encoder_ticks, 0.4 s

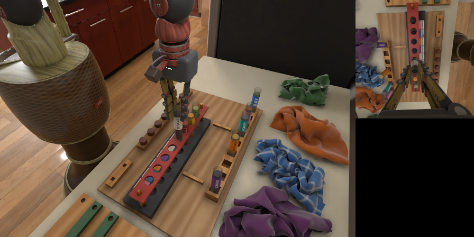R joints 14 19 29 84 0 48 -93, 615 -152 207, 0 0 -100, -98 20 0, 22. Torso joints 252. Camera 759 -543 595, -25 67 -70, 95 31 -4
2213,2262,2377,3009,2044,2591,993,22,252

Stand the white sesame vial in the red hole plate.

2211,2293,2399,3004,2043,2543,995,12,252
